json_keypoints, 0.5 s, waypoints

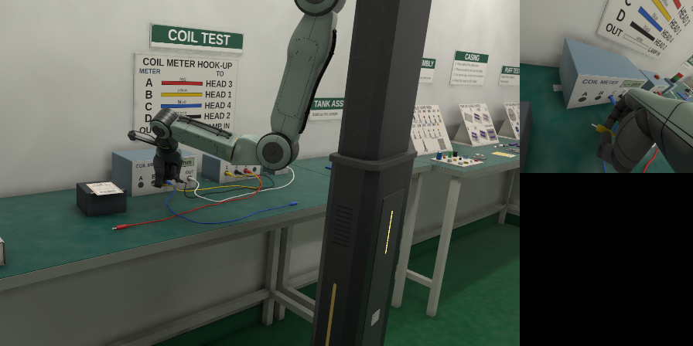R 565 58 54, 7 8 -99, 52 -85 -3, 0, tips 23 43 128, 25 66 130, 8 54 76, -14 52 68. Base. Camera -566 1073 510, 57 -78 -25, -79 -60 8
{"arm": {"points": [556.9, 48.6, 173.0, 559.5, 66.6, 54.0, 570.0, 49.5, 53.3], "thumb": [22.9, 43.0, 127.8], "index": [24.7, 66.2, 130.4], "middle": [8.2, 54.2, 75.8], "ring": [-14.2, 51.5, 67.7]}, "base": [0.0, 0.0, 0.000]}

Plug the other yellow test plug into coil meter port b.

{"arm": {"points": [541.5, 40.0, 176.6, 548.7, 58.3, 57.8, 552.3, 38.7, 56.7], "thumb": [24.4, 57.4, 120.2], "index": [28.0, 50.8, 120.8], "middle": [8.2, 53.4, 76.4], "ring": [-14.3, 51.6, 67.6]}}
